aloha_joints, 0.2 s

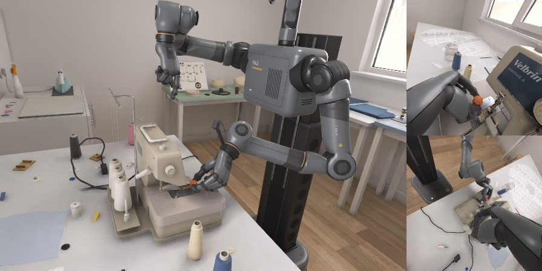R joints 84 52 -53 108 98 -101 -30, 521 -90 1123, 22 -52 -83, -16 82 -55, 0, tips 35 77 95, 30 110 121, 6 40 65, -13 38 60. L joints -7 24 -37 122 -31 -78 137, 510 172 864, 69 -34 -64, -29 -94 19, 5, tips 16 -32 123, 25 -62 125, 6 -45 64, -14 -43 56. Torso joints 643. Base. Camera 849 767 1312, -47 -79 -38, -87 49 6
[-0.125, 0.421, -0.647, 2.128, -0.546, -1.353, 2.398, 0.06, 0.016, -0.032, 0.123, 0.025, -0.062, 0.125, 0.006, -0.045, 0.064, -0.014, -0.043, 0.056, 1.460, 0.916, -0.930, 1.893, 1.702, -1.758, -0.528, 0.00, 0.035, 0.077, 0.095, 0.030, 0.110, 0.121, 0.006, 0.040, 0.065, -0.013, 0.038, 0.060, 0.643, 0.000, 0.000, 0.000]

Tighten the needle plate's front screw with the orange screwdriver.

[-0.152, 0.504, -0.610, 2.171, -0.431, -1.230, 2.315, 0.00, 0.022, -0.054, 0.115, 0.023, -0.040, 0.116, 0.006, -0.045, 0.064, -0.014, -0.043, 0.056, 1.460, 0.915, -0.930, 1.890, 1.702, -1.758, -0.530, 0.00, 0.035, 0.077, 0.094, 0.029, 0.110, 0.121, 0.006, 0.040, 0.065, -0.013, 0.038, 0.060, 0.643, 0.000, 0.000, 0.000]
